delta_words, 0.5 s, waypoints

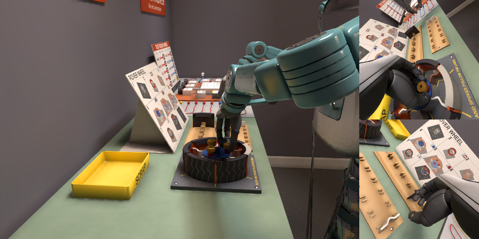R 206 279 1246, 0 100 0, -98 0 -21, 24, tips 15 27 124, 24 66 125, 6 66 125. L 129 311 825, -1 100 -1, 27 -1 -96, 28, tips 14 -25 124, 24 -68 125, 6 -68 125. Base. Camera 387, -1 27 96, 100 2 0

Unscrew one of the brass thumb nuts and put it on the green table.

R right 0 open 1t500500500i500500500m500500500 L left 2 up 1 cw 50 close 1t500499501i499500500m501500500 B500500500
